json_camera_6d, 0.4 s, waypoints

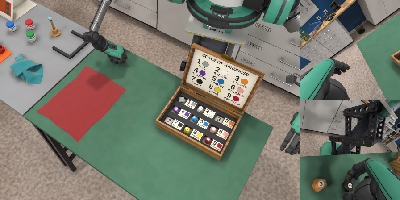R -167 -203 1446, -1 55 84, 99 -13 9, 24, tips 15 26 125, 24 66 126, 6 64 126, -10 40 66, -21 39 59. L 486 123 979, -1 55 84, 49 -73 48, 96, tips 15 12 123, 21 -106 124, 4 -106 125, -13 -107 122, -28 -104 102. Base. Camera 1122, 0 -54 -84
{"right": {"position": [-0.167, -0.203, 1.446], "rotation": [-0.156, -0.827, 0.540, 0.988, -0.127, 0.091], "gripper": 0.024, "thumb": [0.015, 0.026, 0.125], "index": [0.024, 0.066, 0.126], "middle": [0.006, 0.064, 0.126], "ring": [-0.010, 0.040, 0.066], "little": [-0.021, 0.039, 0.059]}, "left": {"position": [0.486, 0.123, 0.979], "rotation": [-0.871, -0.414, 0.264, 0.491, -0.728, 0.479], "gripper": 0.096, "thumb": [0.015, 0.012, 0.123], "index": [0.021, -0.106, 0.124], "middle": [0.004, -0.106, 0.125], "ring": [-0.013, -0.107, 0.122], "little": [-0.028, -0.104, 0.102]}, "base": [0.000, 0.000, 0.000]}

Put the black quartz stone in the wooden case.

{"right": {"position": [-0.162, -0.202, 1.433], "rotation": [-0.165, -0.825, 0.540, 0.986, -0.139, 0.088], "gripper": 0.006, "thumb": [0.016, 0.043, 0.120], "index": [0.023, 0.058, 0.123], "middle": [0.005, 0.057, 0.122], "ring": [-0.010, 0.040, 0.062], "little": [-0.020, 0.039, 0.055]}, "left": {"position": [0.486, 0.123, 0.979], "rotation": [-0.871, -0.414, 0.264, 0.491, -0.728, 0.479], "gripper": 0.096, "thumb": [0.015, 0.012, 0.123], "index": [0.021, -0.106, 0.124], "middle": [0.004, -0.106, 0.125], "ring": [-0.013, -0.107, 0.122], "little": [-0.028, -0.104, 0.102]}, "base": [0.000, 0.000, 0.000]}
